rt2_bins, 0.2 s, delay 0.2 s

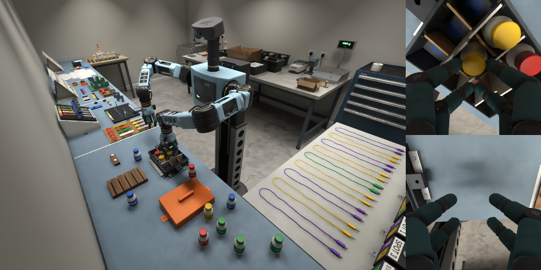R 373 -246 146, -1 0 -100, -5 -100 0, 40, tips 19 -28 131, 19 28 131, -19 27 131, -19 -27 131. L 382 6 87, 0 0 -100, 71 -71 0, 26, tips 19 22 131, 19 -21 131, -19 -6 131, -19 8 131. Base. Camera 723 778 768, -49 -65 -57, -79 62 -3

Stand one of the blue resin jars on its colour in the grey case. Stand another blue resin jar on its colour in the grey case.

0 157 152 125 129 129 84 159 128 128 128 128 128 128 128 128 128 128 128 128 127 129 139 128 128 128 149 128 128 128 128 130 128 128 122 128 128 132 128 128 128 128
